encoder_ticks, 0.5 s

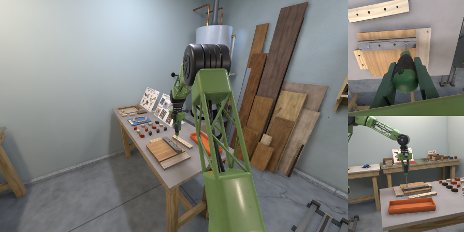R joints 0 32 89 0 58 56, 884 -6 207, 0 0 -100, -84 -55 0, 33. Torso joints 552. Base. Camera 31 177 670, 91 -17 -38, -19 -98 0
2053,2416,3063,2051,2713,2687,33,552,0,0,2048

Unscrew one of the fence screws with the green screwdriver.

2053,2415,3064,2051,2712,3195,23,552,0,0,2048
